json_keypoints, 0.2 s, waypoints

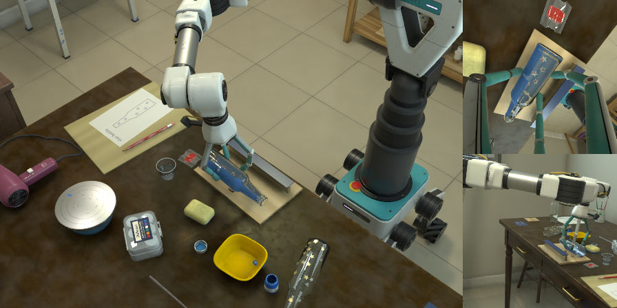R 559 -189 51, -17 1 -99, -98 3 17, 62, tips 0 -46 199, 27 17 199, -30 16 199. Camera 1181 463 1087, -47 -48 -74, -70 72 -3
{"arm": {"points": [580.0, -189.9, 168.7, 599.5, -190.5, 43.5, 519.2, -188.0, 57.6], "thumb": [0.0, -46.2, 199.4], "index": [26.6, 16.8, 199.1], "middle": [-29.9, 16.1, 198.7]}}

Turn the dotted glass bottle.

{"arm": {"points": [601.7, -189.3, 164.8, 590.7, -189.9, 40.8, 528.8, -187.8, 63.9], "thumb": [0.0, -31.4, 197.3], "index": [20.0, 4.2, 196.4], "middle": [-27.2, 7.9, 197.1]}}
